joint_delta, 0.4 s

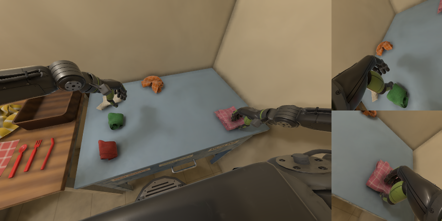R joints 34 110 -77 119 53 -12 41, 307 -474 849, 0 1 -100, 100 3 0, 32, tips 15 23 124, 21 70 125, 4 70 125, -13 70 122, -28 72 109. L joints 108 42 -111 110 80 -45 34, 492 91 988, -1 0 -100, -77 64 1, 33, tips 15 -23 124, 21 -71 125, 4 -71 125, -12 -71 121, -28 -74 109. Torso joints 413. Base. Head -15 52. Camera 94 -21 1375, 59 -16 -79, -26 -97 0

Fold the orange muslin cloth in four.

R264578710501775546313500t500499500i500500500m500501500r500500500l500500501 L500500500500501500499499t500501500i500500500m500500500l501500500 B500500500 E500500
